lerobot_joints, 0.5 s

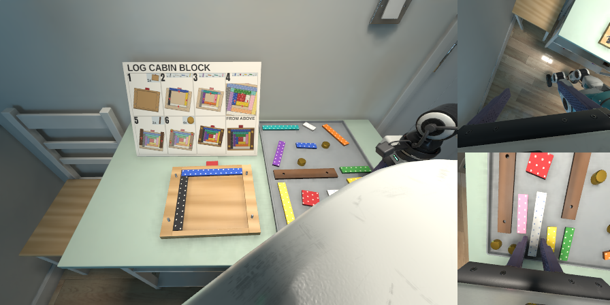R joints 78 126 -106 118 -96 64 -64, 149 -560 21, 0 0 -100, 83 -56 0, 34. L joints 33 120 -10 124 126 -96 25, 260 402 307, 0 0 -100, 0 -100 0, 128. Torso joints 359. Base. Head -34 48. Camera 135 -45 526, 55 -38 -74, -56 -83 0
{"right_j1.pos": 77.6, "right_j2.pos": 126.0, "right_j3.pos": -105.7, "right_j4.pos": 118.0, "right_j5.pos": -95.9, "right_j6.pos": 64.0, "right_j7.pos": -63.9, "right_grip.pos": 27, "left_j1.pos": 33.4, "left_j2.pos": 120.4, "left_j3.pos": -10.2, "left_j4.pos": 124.2, "left_j5.pos": 125.8, "left_j6.pos": -95.9, "left_j7.pos": 24.6, "left_grip.pos": 100, "t1.pos": 359.0, "forward.pos": 0.0, "left.pos": 0.0, "turn_left.pos": 0.0, "pan.pos": -34.4, "tilt.pos": 48.0}

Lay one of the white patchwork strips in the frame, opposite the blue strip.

{"right_j1.pos": 77.6, "right_j2.pos": 126.0, "right_j3.pos": -105.6, "right_j4.pos": 118.0, "right_j5.pos": -95.9, "right_j6.pos": 64.0, "right_j7.pos": -63.9, "right_grip.pos": 0, "left_j1.pos": 33.4, "left_j2.pos": 120.4, "left_j3.pos": -10.2, "left_j4.pos": 124.3, "left_j5.pos": 125.8, "left_j6.pos": -95.9, "left_j7.pos": 24.6, "left_grip.pos": 100, "t1.pos": 359.0, "forward.pos": 0.0, "left.pos": 0.0, "turn_left.pos": 0.0, "pan.pos": -34.3, "tilt.pos": 48.0}
